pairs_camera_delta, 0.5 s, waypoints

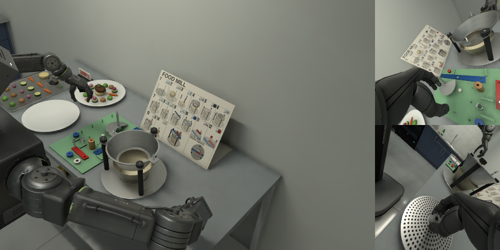R -51 363 1238, -5 79 61, -69 -46 55, 15, tips 13 26 104, 20 53 105, 5 53 105, -8 34 52, -17 34 47. L -455 -111 1515, -5 79 60, -99 5 -15, 40, tips 13 -13 104, 20 -65 106, 5 -66 105, -8 -33 56, -18 -33 50. Base. Camera 1063, 5 -80 -60

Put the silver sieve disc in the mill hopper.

R: position x=-14 y=-117 z=-49 grip=-14 thumb thumb_x=+1 thumb_y=+12 thumb_z=-4 index index_x=-1 index_y=-6 index_z=-2 middle middle_x=+0 middle_y=-6 middle_z=-3 ring ring_x=+0 ring_y=+0 ring_z=-3 little little_x=+0 little_y=+1 little_z=-4 | L: position x=+0 y=+0 z=-1 grip=+1 thumb thumb_x=+0 thumb_y=+0 thumb_z=+0 index index_x=+0 index_y=+0 index_z=+0 middle middle_x=+0 middle_y=+0 middle_z=+0 ring ring_x=+0 ring_y=+0 ring_z=+0 little little_x=+0 little_y=+0 little_z=+0 | base forward=+0 left=+0 turn_left=+0.0
